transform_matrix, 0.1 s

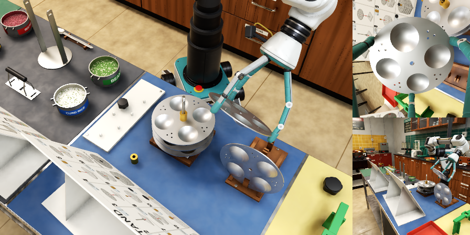R 758 -206 216, 31 -61 -73, -11 74 -66, 161, tips 0 -86 200, 75 44 199, -75 45 200. Base. Camera 1222 -485 879, -59 17 -79, 28 96 0
matrix: -0.945 -0.113 0.306 0.758 -0.286 0.739 -0.611 -0.206 -0.157 -0.665 -0.731 0.216; gripper: 0.161; thumb: 0.000 -0.086 0.200; index: 0.075 0.044 0.199; middle: -0.075 0.045 0.200
base: 0.000 0.000 0.000

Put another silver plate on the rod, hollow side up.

matrix: -0.973 -0.088 0.212 0.728 -0.183 0.857 -0.483 -0.231 -0.139 -0.509 -0.850 0.214; gripper: 0.146; thumb: 0.000 -0.048 0.204; index: 0.023 0.013 0.201; middle: -0.025 0.015 0.203
